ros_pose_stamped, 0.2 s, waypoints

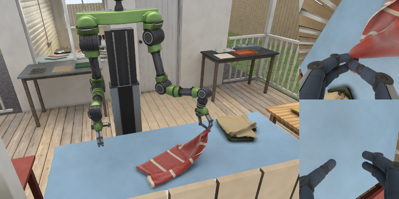R 375 -250 946, 50 0 -87, 87 0 50, 50, tips 0 -34 146, 12 33 147, -12 32 147. L 518 460 1018, 55 18 -81, -61 -57 -55, 0, tips 0 6 142, 12 -6 144, -12 -6 145. Base. Camera 1588 -194 1857, -87 21 -45, 25 97 -4
right_pose: {position: {x: 0.3753, y: -0.2501, z: 0.9461}, orientation: {x: 0.682, y: 0.685, z: 0.182, w: 0.181}}
right_gripper: {position: 0.0498}
right_thumb: {thumb_x: 0.0000, thumb_y: -0.0342, thumb_z: 0.1458}
right_index: {index_x: 0.0115, index_y: 0.0331, index_z: 0.1470}
right_middle: {middle_x: -0.0115, middle_y: 0.0323, middle_z: 0.1470}
left_pose: {position: {x: 0.5177, y: 0.4601, z: 1.0176}, orientation: {x: -0.859, y: 0.409, z: -0.221, w: 0.213}}
left_gripper: {position: 0.0000}
left_thumb: {thumb_x: 0.0000, thumb_y: 0.0061, thumb_z: 0.1420}
left_index: {index_x: 0.0115, index_y: -0.0062, index_z: 0.1444}
left_middle: {middle_x: -0.0115, middle_y: -0.0063, middle_z: 0.1445}
base: {forward: 0.0000, left: 0.0000, turn_left: 0.000}

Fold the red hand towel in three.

right_pose: {position: {x: 0.3757, y: -0.2497, z: 0.9460}, orientation: {x: 0.682, y: 0.685, z: 0.182, w: 0.181}}
right_gripper: {position: 0.0501}
right_thumb: {thumb_x: 0.0000, thumb_y: -0.0345, thumb_z: 0.1458}
right_index: {index_x: 0.0115, index_y: 0.0335, index_z: 0.1470}
right_middle: {middle_x: -0.0115, middle_y: 0.0321, middle_z: 0.1470}
left_pose: {position: {x: 0.5219, y: 0.4412, z: 1.0168}, orientation: {x: -0.856, y: 0.417, z: -0.222, w: 0.210}}
left_gripper: {position: 0.0004}
left_thumb: {thumb_x: 0.0000, thumb_y: -0.0118, thumb_z: 0.1320}
left_index: {index_x: 0.0115, index_y: 0.0073, index_z: 0.1373}
left_middle: {middle_x: -0.0115, middle_y: 0.0078, middle_z: 0.1376}
base: {forward: 0.0015, left: 0.0068, turn_left: 0.010}
